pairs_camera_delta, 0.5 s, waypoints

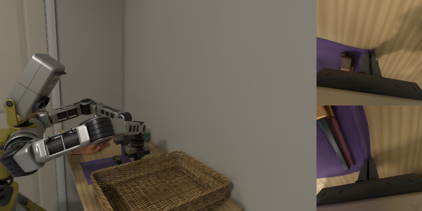R -102 308 1034, -3 98 21, 88 -8 48, 3. L -189 273 1182, -4 98 20, 87 -7 48, 5. Base. Camera 532, 4 -98 -21

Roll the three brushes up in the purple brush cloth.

R: position x=-4 y=+5 z=-2 rotation rx=-0.1 ry=+0.0 rz=+0.1 grip=-3 | L: position x=-3 y=+4 z=-1 grip=-5 | base forward=+0 left=+0 turn_left=+0.0
